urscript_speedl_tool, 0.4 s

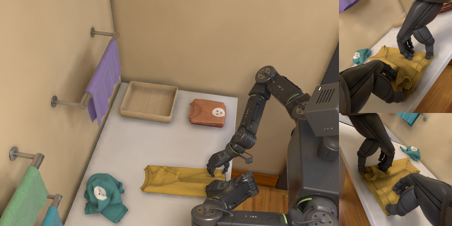R 207 1305 824, -1 100 -9, -97 -3 -25, 34, tips 13 16 104, 17 63 105, 3 62 105, -10 63 102, -23 65 92. L 197 1305 732, 1 99 10, 90 4 -43, 38, tips 13 -14 105, 18 -65 105, 3 -64 105, -10 -65 102, -24 -67 92. Base. Camera 2121, 0 75 67, 100 0 0

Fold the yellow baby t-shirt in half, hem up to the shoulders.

speedl(in_tool([0.001, -0.001, 0.003, 0.00, 0.00, 0.00]), a=5) # right
rq_move(181) # right
set_thumb([0.000, 0.013, 0.000]) # right
set_index([0.000, -0.018, 0.000]) # right
set_middle([0.000, -0.014, -0.001]) # right
set_ring([0.000, -0.016, 0.000]) # right
set_little([0.000, -0.007, 0.000]) # right
speedl(in_tool([0.001, 0.001, 0.002, 0.00, 0.00, 0.00]), a=5) # left
rq_move(171) # left
set_thumb([0.000, -0.018, 0.000]) # left
set_index([0.000, 0.016, 0.000]) # left
set_middle([0.000, 0.014, 0.001]) # left
set_ring([0.000, 0.016, 0.000]) # left
set_little([0.000, 0.018, 0.000]) # left
set_base([0.000, 0.000, 0.000])
